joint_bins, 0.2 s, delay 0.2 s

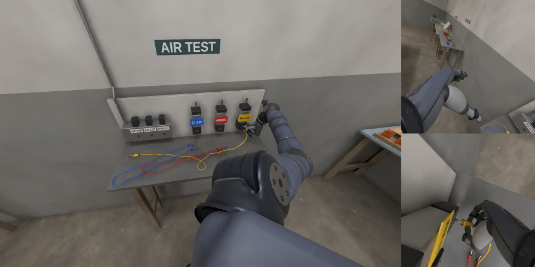R joints -43 47 78 67 68 -86 96, 151 -789 76, 80 14 -58, -52 -33 -79, 1, tips 17 34 106, 19 57 108, 6 45 63, -10 43 56, -22 42 51. L joints 48 24 -28 130 23 -93 102, 551 77 359, 48 -73 -50, -84 -54 -2, 96, tips 15 12 123, 21 -106 124, 4 -106 125, -13 -107 122, -28 -104 102. Torso joints 788. Base. Head -63 40. Camera 89 -75 610, 35 -68 -64, -89 -46 0

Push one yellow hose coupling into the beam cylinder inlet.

129 130 127 125 128 129 126 0 128 128 128 128 128 128 128 128 128 128 128 128 128 128 128 128 128 128 128 128 128 128 255 128 128 128 128 128 128 128 128 128 128 128 128 128 128 128 128 128 128 128 128 128
